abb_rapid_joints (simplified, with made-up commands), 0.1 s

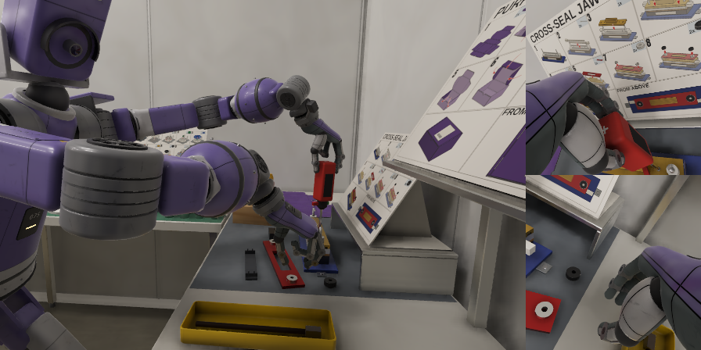R joints 111 20 -91 94 47 -69 84, 586 41 102, 0 16 -99, 100 1 0, 31, tips 14 24 124, 23 69 125, 6 69 125, -10 40 66. L joints 132 40 -92 75 64 -84 66, 669 268 269, 0 0 -100, -86 -51 0, 35, tips 8 -22 124, 26 -72 125, 8 -73 126, -10 -43 56. Torso joints 395. Base. Camera 549 -587 382, -6 99 -16, 100 6 2
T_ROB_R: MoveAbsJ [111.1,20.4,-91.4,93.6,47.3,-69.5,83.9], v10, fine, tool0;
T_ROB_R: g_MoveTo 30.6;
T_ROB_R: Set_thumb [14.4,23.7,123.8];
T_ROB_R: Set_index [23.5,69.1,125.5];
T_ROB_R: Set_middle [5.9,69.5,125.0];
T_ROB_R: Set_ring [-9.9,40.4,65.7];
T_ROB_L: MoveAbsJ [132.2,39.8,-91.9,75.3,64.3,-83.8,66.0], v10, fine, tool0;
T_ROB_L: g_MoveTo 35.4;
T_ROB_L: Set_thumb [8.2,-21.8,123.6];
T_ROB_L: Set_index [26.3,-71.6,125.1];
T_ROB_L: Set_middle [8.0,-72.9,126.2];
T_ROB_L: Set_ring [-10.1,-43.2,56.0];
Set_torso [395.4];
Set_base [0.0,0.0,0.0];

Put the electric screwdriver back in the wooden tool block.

T_ROB_R: MoveAbsJ [111.0,20.6,-91.5,94.0,47.1,-69.5,84.2], v20, fine, tool0;
T_ROB_R: g_MoveTo 30.8;
T_ROB_R: Set_thumb [14.5,23.7,123.8];
T_ROB_R: Set_index [23.7,69.6,125.4];
T_ROB_R: Set_middle [5.7,69.6,124.8];
T_ROB_R: Set_ring [-9.9,40.5,65.9];
T_ROB_L: MoveAbsJ [133.1,37.6,-91.8,73.0,63.4,-88.1,70.9], v100, fine, tool0;
T_ROB_L: g_MoveTo 20.0;
T_ROB_L: Set_thumb [10.2,-52.4,113.5];
T_ROB_L: Set_index [24.2,-58.2,121.8];
T_ROB_L: Set_middle [6.4,-57.5,121.2];
T_ROB_L: Set_ring [-10.1,-43.3,56.0];
Set_base [0.0,0.1,0.0];
